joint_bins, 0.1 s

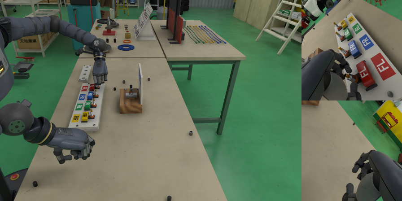R joints 95 107 -98 126 82 -48 6, 399 -419 124, 6 1 -100, 96 26 6, 15, tips 17 26 106, 17 68 108, 7 44 74, -10 40 66, -21 39 59. L joints 80 55 -96 96 121 -58 -70, 479 182 36, -2 -5 -100, 12 99 -5, 13, tips 18 -27 107, 17 -65 108, 7 -44 66, -10 -41 58, -22 -41 53. Torso joints 653. Base. Camera 475 -926 621, 22 82 -52, 97 -24 3

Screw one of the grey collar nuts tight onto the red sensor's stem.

128 128 127 128 128 129 128 38 128 128 128 128 128 128 128 128 128 128 128 128 128 128 128 140 134 110 143 104 153 175 33 128 128 128 128 128 128 127 128 131 128 128 128 128 128 127 129 128 128 128
